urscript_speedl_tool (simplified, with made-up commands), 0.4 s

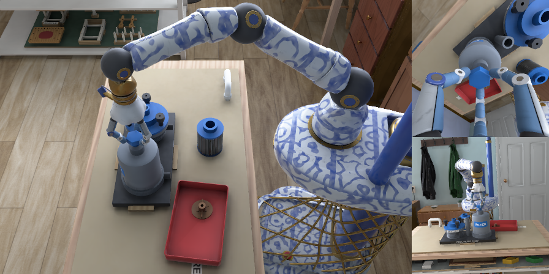R -195 828 660, 0 100 0, 92 0 39, 41, tips 0 -30 146, 23 14 146, -26 14 147. Base. Camera 1874, 0 78 62, 100 0 0

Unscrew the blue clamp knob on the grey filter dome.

speedl(in_tool([0.002, 0.000, -0.002, 0.00, 0.00, 0.12]), a=5)
rq_move(168)
set_thumb([0.000, -0.012, -0.002])
set_index([0.010, 0.007, -0.001])
set_middle([-0.011, 0.007, -0.001])
set_base([0.000, 0.000, 0.000])
